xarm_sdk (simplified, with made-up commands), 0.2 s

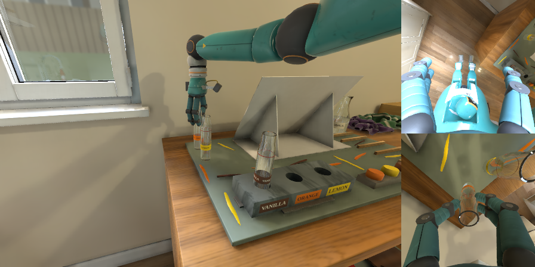R 572 -465 126, -1 1 -100, -33 94 1, 27, tips 0 -23 145, 12 20 147, -12 21 147. L 440 -22 428, 1 0 -100, 0 -100 0, 126, tips 0 75 145, 12 -74 147, -12 -74 147. Base. Head -46 21. Camera 173 -67 290, 65 -67 -36, -72 -70 0
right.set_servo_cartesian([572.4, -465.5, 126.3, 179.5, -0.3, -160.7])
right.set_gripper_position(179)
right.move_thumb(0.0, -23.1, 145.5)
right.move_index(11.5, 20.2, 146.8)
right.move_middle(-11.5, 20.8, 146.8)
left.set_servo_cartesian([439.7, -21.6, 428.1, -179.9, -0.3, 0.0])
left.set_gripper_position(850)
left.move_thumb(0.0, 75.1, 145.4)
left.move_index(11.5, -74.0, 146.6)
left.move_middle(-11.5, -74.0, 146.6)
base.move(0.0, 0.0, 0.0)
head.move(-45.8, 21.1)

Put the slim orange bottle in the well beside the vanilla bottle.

right.set_servo_cartesian([572.3, -465.4, 126.8, 179.5, -0.3, -160.7])
right.set_gripper_position(77)
right.move_thumb(0.0, -10.2, 141.0)
right.move_index(11.5, 9.2, 143.9)
right.move_middle(-11.5, 10.7, 144.0)
left.set_servo_cartesian([439.6, -21.4, 428.2, -179.9, -0.3, 0.0])
base.move(-0.1, -0.1, 0.0)
head.move(-45.7, 21.0)
